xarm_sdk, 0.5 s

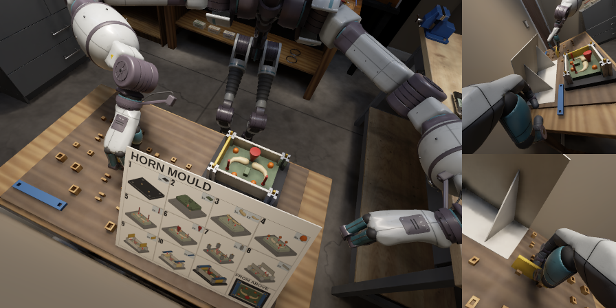R 812 -317 875, 7 -2 -100, 97 -22 8, 2, tips 21 46 153, 33 69 155, 9 68 154. L 930 301 955, 2 -13 -99, -26 96 -13, 8, tips 24 -38 133, 26 -79 135, 9 -54 93. Base. Camera 1135 -41 1494, -57 1 -82, -16 98 13
right.set_servo_cartesian([812.2, -317.1, 875.2, 175.6, 0.1, 77.3])
right.set_gripper_position(17)
right.move_thumb(21.3, 45.6, 152.8)
right.move_index(33.2, 68.6, 154.7)
right.move_middle(8.5, 68.2, 154.2)
left.set_servo_cartesian([930.1, 300.7, 955.5, -172.3, -0.6, -165.1])
left.set_gripper_position(59)
left.move_thumb(24.0, -37.7, 133.0)
left.move_index(26.1, -78.8, 135.1)
left.move_middle(8.7, -54.0, 92.9)
base.move(0.0, 0.0, 0.0)

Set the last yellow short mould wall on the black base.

right.set_servo_cartesian([806.5, -276.1, 953.9, 175.2, -0.1, 85.7])
right.set_gripper_position(0)
right.move_thumb(23.5, 67.1, 145.1)
right.move_index(30.9, 57.6, 150.6)
right.move_middle(7.7, 57.5, 149.3)
left.set_servo_cartesian([929.8, 300.8, 956.1, -172.3, -0.5, -165.1])
left.move_thumb(24.0, -37.1, 132.8)
left.move_index(25.8, -79.1, 135.0)
left.move_middle(8.7, -54.1, 93.1)
base.move(0.1, 0.0, 0.0)
